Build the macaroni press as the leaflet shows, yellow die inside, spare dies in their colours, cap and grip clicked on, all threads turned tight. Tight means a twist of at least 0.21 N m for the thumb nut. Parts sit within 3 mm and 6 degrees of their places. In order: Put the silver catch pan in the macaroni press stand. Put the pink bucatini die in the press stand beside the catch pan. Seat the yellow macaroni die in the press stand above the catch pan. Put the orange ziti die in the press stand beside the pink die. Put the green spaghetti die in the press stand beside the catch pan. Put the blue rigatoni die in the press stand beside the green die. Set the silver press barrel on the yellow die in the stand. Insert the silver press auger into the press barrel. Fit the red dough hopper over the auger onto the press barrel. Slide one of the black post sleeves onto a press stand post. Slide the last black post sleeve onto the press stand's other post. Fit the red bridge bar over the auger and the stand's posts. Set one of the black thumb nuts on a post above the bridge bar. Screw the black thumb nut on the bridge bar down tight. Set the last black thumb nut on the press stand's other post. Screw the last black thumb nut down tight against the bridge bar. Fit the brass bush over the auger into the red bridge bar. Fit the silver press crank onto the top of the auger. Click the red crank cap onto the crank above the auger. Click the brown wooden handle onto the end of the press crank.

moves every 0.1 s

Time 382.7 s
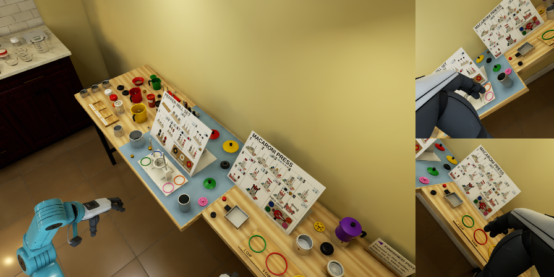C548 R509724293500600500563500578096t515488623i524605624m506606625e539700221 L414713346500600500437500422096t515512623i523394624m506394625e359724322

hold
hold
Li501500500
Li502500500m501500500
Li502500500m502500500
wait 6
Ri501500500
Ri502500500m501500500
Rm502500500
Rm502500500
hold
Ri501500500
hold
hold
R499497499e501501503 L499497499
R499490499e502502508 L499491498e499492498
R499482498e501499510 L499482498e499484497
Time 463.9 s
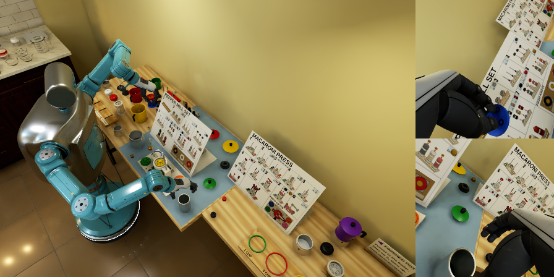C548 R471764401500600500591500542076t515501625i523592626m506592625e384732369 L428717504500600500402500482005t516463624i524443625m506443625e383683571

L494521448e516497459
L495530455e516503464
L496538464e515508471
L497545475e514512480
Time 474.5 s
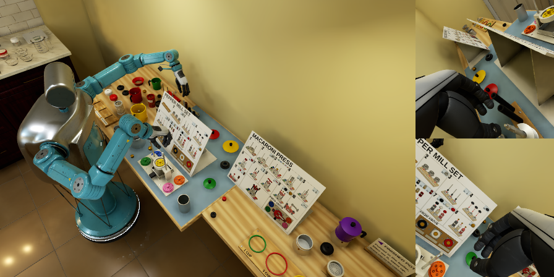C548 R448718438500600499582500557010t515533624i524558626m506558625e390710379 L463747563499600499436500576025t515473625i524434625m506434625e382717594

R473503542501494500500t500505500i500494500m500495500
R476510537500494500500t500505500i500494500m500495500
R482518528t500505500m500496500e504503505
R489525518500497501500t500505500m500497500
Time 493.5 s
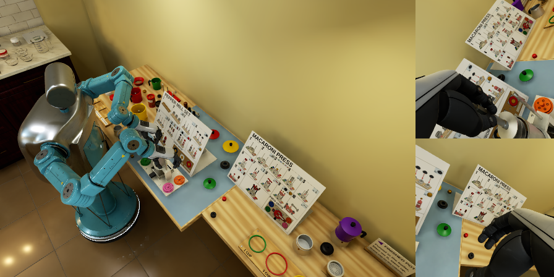C548 R458719408500600500599500517044t515517624i524576625m506576625e383709371 L436735456508600503402509482000t516459624i525445625m506444625e394692522

hold
hold
L500500500
L500503500
L500508500
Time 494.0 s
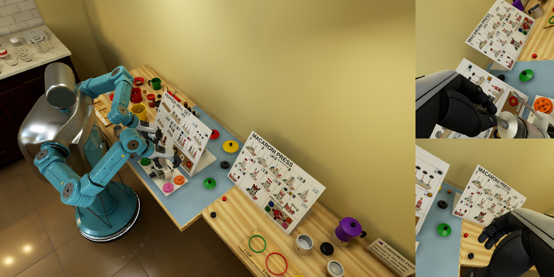C548 R458719408500600500599500517044t515517624i524576625m506576625e383709371 L436736456509600503402509482000t516459624i525445625m506444625e394692522

L500515500
L500521500
L500522500e508516502
L500518500e508516500
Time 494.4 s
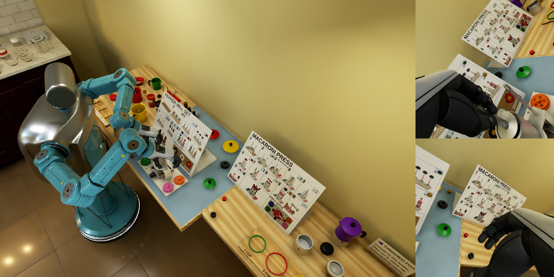C548 R458719408500600500599500517044t515517624i524576625m506576625e383709371 L436744456509600503402509482000t516459624i525445625m506444625e396696523

L500511500e505511502
hold
hold
hold
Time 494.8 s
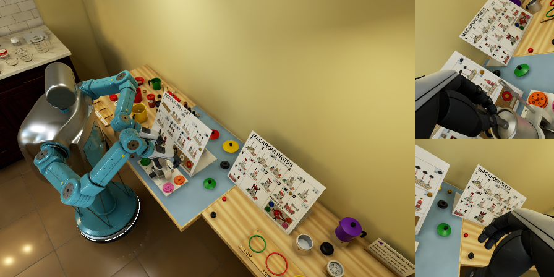C548 R458719408500600500599500517044t515517624i524576625m506576625e383709371 L436746456509600503402509482000t516459624i525445625m506444625e397699523

hold
L500501500i497507498m500507497
Lt501492497i498503499m500503498
Lt500504499i500495499m501496499
Lt500512501i501491500m501492500
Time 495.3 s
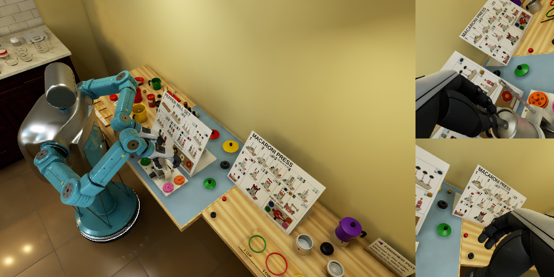C548 R458719408500600500599500517044t515517624i524576625m506576625e383709371 L436746456509600503402509482002t516460624i524444625m506442625e397699523

Lt499513501i500490500m501492500
Lt499511501m500493501
Lt500504500i499497500m500498500
hold
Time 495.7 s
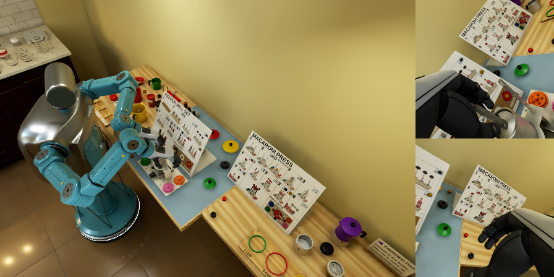C548 R458719408500600500599500517044t515517624i524576625m506576625e383709371 L436747456509600503402509482024t515472624i524434625m506434625e397699523

L500498500
L500491501i500501500
L500481501
L500471500
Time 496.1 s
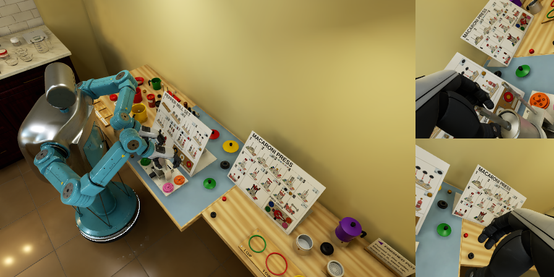C548 R458719408500600500599500517044t515517624i524576625m506576625e383709371 L436743456508600503402509482023t515472624i524435625m506434625e397698523

L500465500t500503500i500497500m500497500
L501470502t500508500i500491500m500491500
L502479507t500513500i500486500m500486500
L506484517500500501500t500517500i500483500m500483500
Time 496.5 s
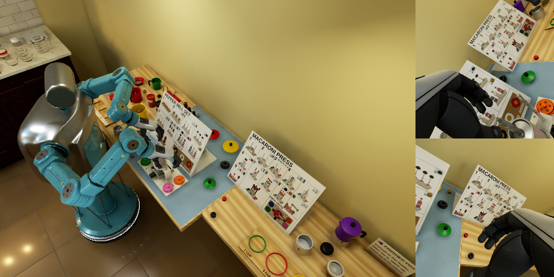C548 R458719408500600500599500517044t515517624i524576625m506576625e383709371 L436731457508600503402509482038t515479624i524427625m506426625e395693523

L510483528500501501500t500518500i500482500m500483500e501492527
L513482539500502501500t500519500i500482500m500483500e501491537
L515483546500502501500t500518500i500483500m500482500e501494543
L517484550499502501500t500516499i500485499m500483500e500497546
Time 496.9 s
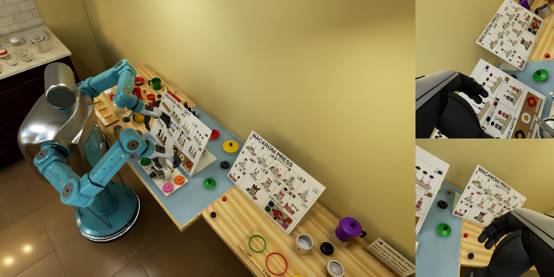C548 R458719408500600500599500517044t515517624i524576625m506576625e383709371 L441724472507600503402507484084t515502625i524403626m507404626e395690537

L518485551499502501500t500510498
L518487551500502502500i500496499
L517490551500502502500m500499500
L518492552500502501500
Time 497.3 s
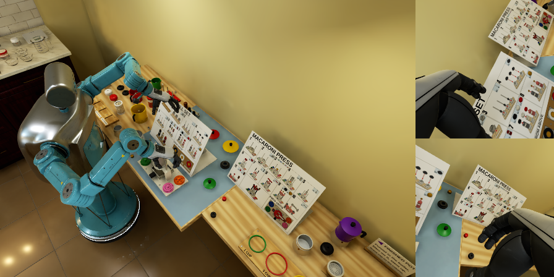C548 R458719408500600500599500517044t515517624i524576625m506576625e383709371 L449718493505600501401505487096t515512623i524395624m507394626e394691555

L518493552500502501500
L517496552500502501500e491506534
L517498552500502501500e490506532
L518501552500502502500e491510529
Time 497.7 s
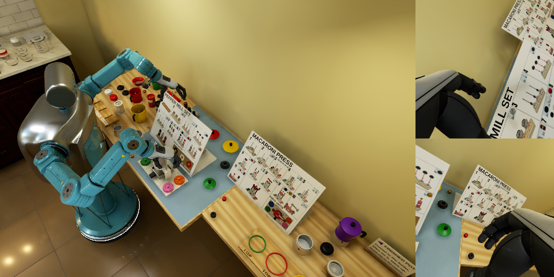C548 R458719408500600500599500517044t515517624i524576625m506576625e383709371 L456716515504600501401504491096t515512623i524394624m507394626e391694569

L518505552500502502500e492512526
L518510551500502501500e492513525
L517515550500502501500
L516522547500502501500
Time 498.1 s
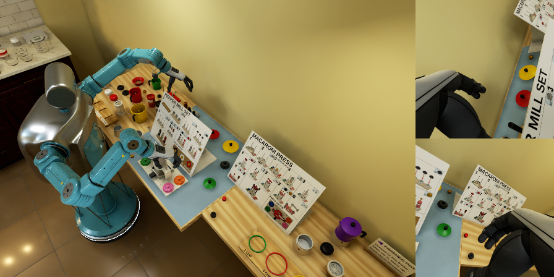C548 R458719408500600500599500517044t515517624i524576625m506576625e383709371 L464720536501600501400501494096t515512623i524394624m507394626e388700580

L515529543500502501500
L513537537
L510543529500501500500
L506547519e493521516
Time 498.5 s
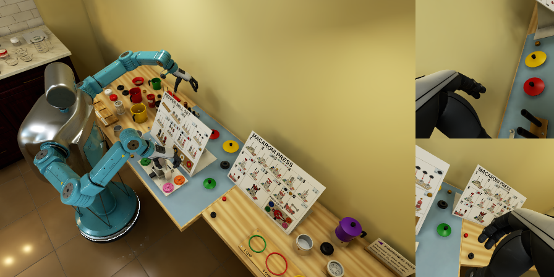C548 R458719408500600500599500517044t515517624i524576625m506576625e383709371 L469735552500600500400500496096t515512623i524394624m507394626e386709588

L504546511e496518511
L502538505e498515507
L501527502
L500515500
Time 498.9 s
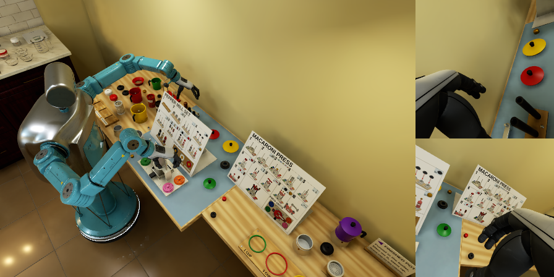C548 R458719408500600500599500517044t515517624i524576625m506576625e383709371 L470751555500600500400500496096t515512623i524394624m507394626e384716592

hold
hold
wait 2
B500500501
B499500507
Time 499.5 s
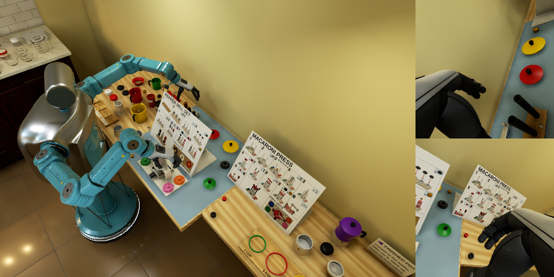C548 R458719409500600500599500517044t515517624i524576625m506576625e383709371 L470752555500600500400500496096t515512623i524394624m507394626e384716592

B498499517
B498498530
B497498542
B496497552
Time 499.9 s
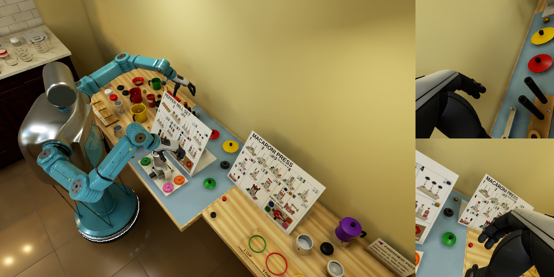C548 R463719420500600500597500525044t515517624i524576625m506576625e391709377 L463752568500600501401500488096t515512623i524394624m507394626e374716597

B495496560
B495496567
B495496573
B494496576
